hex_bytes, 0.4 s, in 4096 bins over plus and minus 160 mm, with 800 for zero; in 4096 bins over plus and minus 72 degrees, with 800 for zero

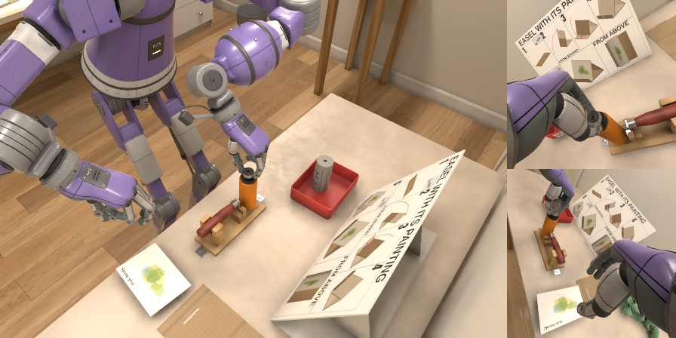R -220 581 418, 0 100 0, 100 0 1, 51, tips 15 14 124, 24 80 125, 7 80 125, -10 40 66. L 1 656 599, 0 100 0, -88 0 48, 8, tips 16 -31 124, 15 -65 125, 6 -44 66, -10 -41 58. Base. Camera 803, 1 74 68, 100 -2 0

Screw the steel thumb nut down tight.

80080080080080080079D8008008008008008008008008008008008007FF80A80A7FD7FECC7FFF8008008008008008008017F37E58007F27E6800800800
